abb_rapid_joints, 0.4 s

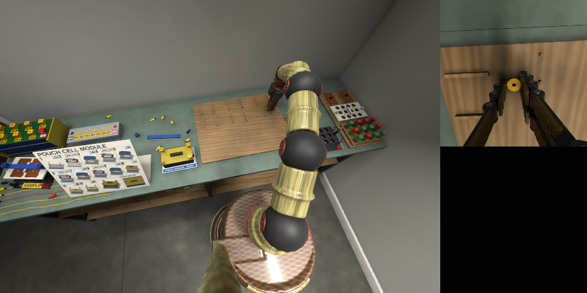R joints 17 56 21 51 0 52 -113, 768 -228 34, 0 0 -100, -99 -10 0, 22. Torso joints 272. Camera 44 183 943, 44 -4 -89, -9 -100 0
MoveAbsJ [17.3,55.9,21.3,50.6,0.3,51.7,-113.4], vmax, fine, tool0;
g_MoveTo 22.1;
Set_torso [271.5];

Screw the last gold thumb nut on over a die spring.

MoveAbsJ [17.3,55.0,21.4,51.1,0.2,52.0,-113.3], vmax, fine, tool0;
g_MoveTo 16.4;
